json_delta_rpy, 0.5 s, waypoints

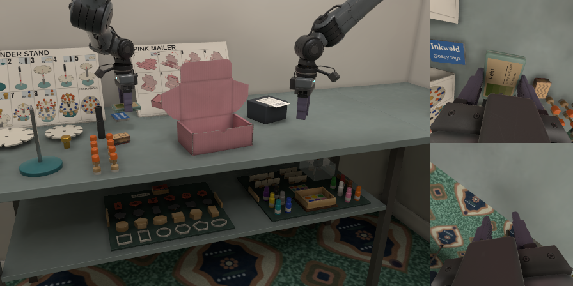R 86 -291 122, 0 0 -100, 77 -64 0, 40. L 451 225 89, 0 0 -100, -99 -10 0, 63. Base. Camera -996 374 522, 88 -30 -38, -32 -95 1

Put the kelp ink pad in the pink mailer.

{"right": {"position": {"x": -0.6, "y": -0.1, "z": 0.0}}, "left": {"position": {"x": -115.3, "y": -11.1, "z": 28.6}, "rotation": {"roll": 0.1, "pitch": -0.1, "yaw": 0.0}, "grip": 0.62}, "base": {"forward": 0.1, "left": 0.1, "turn_left": 0.0}}
